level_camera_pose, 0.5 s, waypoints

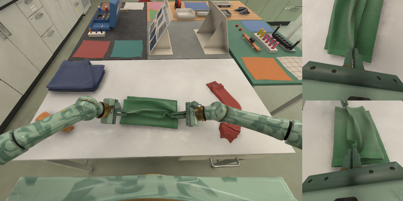R 116 559 296, -81 55 21, 6 -28 96, 3. L -140 553 309, 49 80 35, -7 44 -90, 4. Base. Head 0 55. Camera 1415, 0 82 57, 100 0 0
R529640324419555521506472596003 L465638327549580535493544410004 B500500500 E500500

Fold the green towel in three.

R529640324419555521506472596000 L465639327549579536493545411000 E500499
